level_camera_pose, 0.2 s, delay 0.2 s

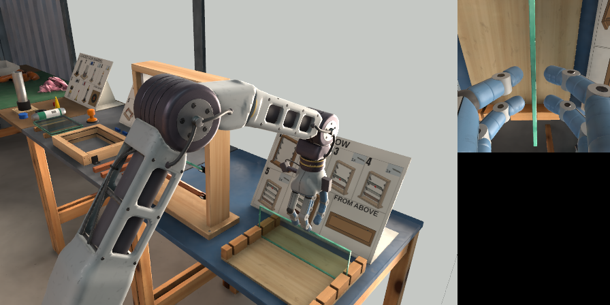R 198 548 796, 0 100 -1, 70 1 71, 22, tips 19 -19 147, 18 19 147, -18 19 147, -18 -19 146. Camera 676, 0 41 91, 100 0 0
R550637449500600499570501571022t500500500i500500500m500500500r500500500

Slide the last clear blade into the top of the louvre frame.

R549647449500600499570500571022t500500499r500499500
